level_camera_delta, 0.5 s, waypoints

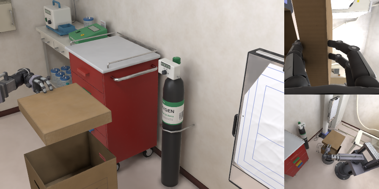R -488 773 1526, 72 2 -70, 1 -100 -1, 60, tips 19 -79 145, 18 -3 139, -18 -4 139, -18 -80 144. Camera 1742, 0 46 89, 100 0 0

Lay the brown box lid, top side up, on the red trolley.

R500392500500500501485t500516506i500486489m500486489r500509505
